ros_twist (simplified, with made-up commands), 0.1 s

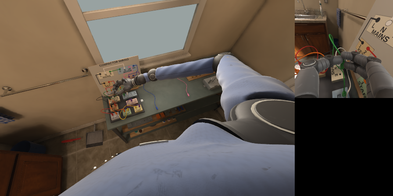R 713 60 1003, 23 88 -42, 97 -25 0, 0, tips 0 -14 160, 15 1 159, -15 11 160. Base. Head -19 58. Camera 122 -29 1734, 49 -17 -85, -33 -94 0

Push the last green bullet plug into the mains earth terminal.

twist: {linear: {x: 0.006, y: 0.014, z: -0.101}, angular: {x: 0.03, y: 0.00, z: 0.03}}
gripper: {position: 0.000}
thumb: {thumb_x: 0.000, thumb_y: 0.013, thumb_z: -0.012}
index: {index_x: 0.000, index_y: -0.011, index_z: -0.004}
middle: {middle_x: 0.000, middle_y: -0.010, middle_z: 0.000}
cmd_vel: {linear: {x: 0.000, y: 0.000}, angular: {z: 0.00}}
head: {pan: 0.00, tilt: 0.00}
